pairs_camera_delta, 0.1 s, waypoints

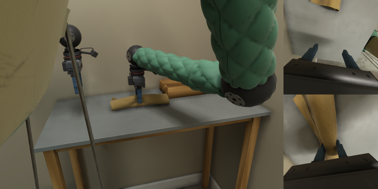R -14 21 936, 5 93 37, 19 35 -92, 33. L -268 -31 831, 5 93 37, 19 36 -91, 79. Base. Camera 400, -5 -93 -37

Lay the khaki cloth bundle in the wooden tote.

R: position x=-1 y=-10 z=-4 rotation rx=+0.2 ry=+0.2 rz=+0.1 grip=-2 | L: position x=+0 y=+0 z=+0 rotation rx=+0.1 ry=+0.1 rz=-0.1 | base forward=+0 left=+0 turn_left=+0.0
